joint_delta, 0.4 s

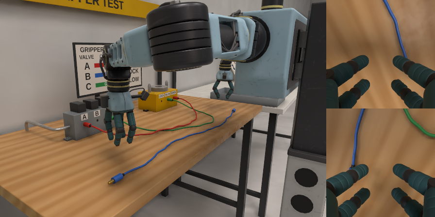R joints 107 98 -116 130 82 -84 11, 335 -371 94, 2 0 -100, 93 38 1, 30, tips 18 -23 131, 19 23 131, -19 23 131, -19 -23 131. L joints 94 98 -103 129 83 -83 9, 334 379 94, 1 0 -100, -92 38 -1, 29, tips 19 23 131, 19 -23 131, -19 -23 131, -19 23 131. Torso joints 722. Base. Camera -142 835 342, 56 -79 -25, -81 -58 0

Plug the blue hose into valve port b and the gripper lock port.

R483597437553423531691501t500500500i500500500m500500500r500499500 L474592437538440553678499t500500500i500500500m500500500r500500500 B500500500
